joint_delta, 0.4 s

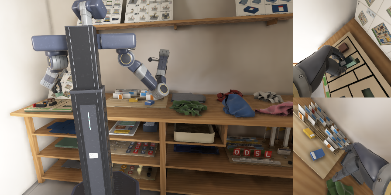R joints 94 46 -43 110 61 -102 -15, 351 -462 223, 0 0 -100, 100 0 0, 96, tips 15 -12 123, 21 106 124, 4 106 125, -13 107 122, -28 104 102. L joints 36 62 -43 51 13 -97 71, 591 438 109, -9 -20 -98, -18 -96 21, 19, tips 14 -30 125, 24 -63 125, 6 -64 125, -10 -43 56, -22 -41 51. Torso joints 557. Base. Camera -1102 -239 477, 96 -7 -26, -8 -100 -3

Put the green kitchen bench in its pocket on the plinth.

L486478499459485546522485t503478493i499509497m499509497r500500500l501501501 B500500500
